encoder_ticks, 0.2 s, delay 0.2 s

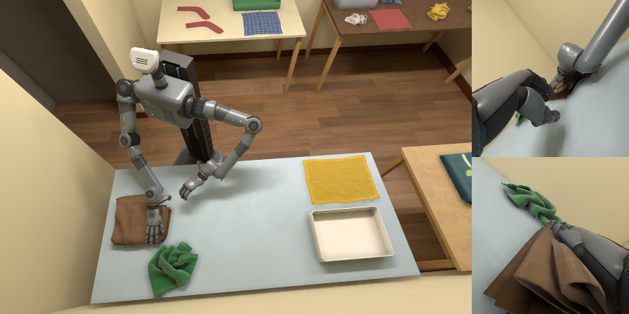R joints 50 -1 -72 45 -16 -32 83, 663 181 -22, 36 15 -92, 85 37 39, 30, tips 58 103 74, 33 143 96, 6 155 98, -22 145 96. L joints -28 82 -16 118 -105 -19 167, 436 254 63, 56 -23 -80, -74 31 -60, 31, tips 17 -23 124, 26 -71 125, 6 -71 125, -15 -71 121. Torso joints 649. Base. Camera 720 690 1329, -43 -18 -88, -37 93 0
2622,2035,1230,2557,1869,1686,2989,30,58,103,74,33,143,96,6,155,98,-22,145,96,1726,2979,1861,3390,855,1837,3952,31,17,-23,124,26,-71,125,6,-71,125,-15,-71,121,649,0,0,2048

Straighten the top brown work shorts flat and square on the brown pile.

2630,2040,1229,2578,1948,1665,2928,28,59,103,74,33,142,96,6,153,101,-22,143,98,1727,2979,1861,3390,855,1838,3953,31,17,-24,124,26,-71,125,6,-71,125,-15,-71,121,649,0,0,2048
